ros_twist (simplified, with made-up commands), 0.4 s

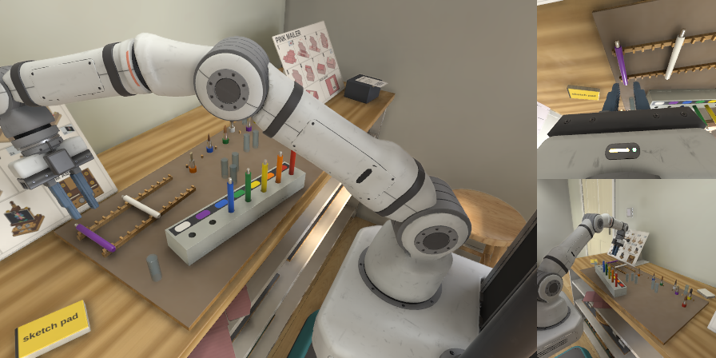R 614 287 98, -41 -1 -91, -7 -100 4, 24. Base. Camera 111 499 502, 38 -71 -59, -86 -50 5

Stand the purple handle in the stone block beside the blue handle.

twist: {linear: {x: 0.004, y: 0.004, z: -0.050}, angular: {x: 0.07, y: 0.18, z: 0.08}}
gripper: {position: 0.024}
cmd_vel: {linear: {x: 0.000, y: 0.000}, angular: {z: 0.000}}
